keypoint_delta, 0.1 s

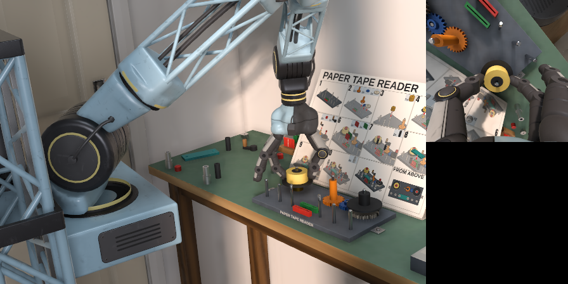R 158 558 1384, -1 100 0, -97 -1 25, 47, tips 0 -37 176, 30 94 176, 0 34 178, -30 95 176. Base. Camera 621, -3 32 95, 100 9 0

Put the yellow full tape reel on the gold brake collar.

R500500500487500504513501497t500501500i500500500m500499500r500500500 B500500500
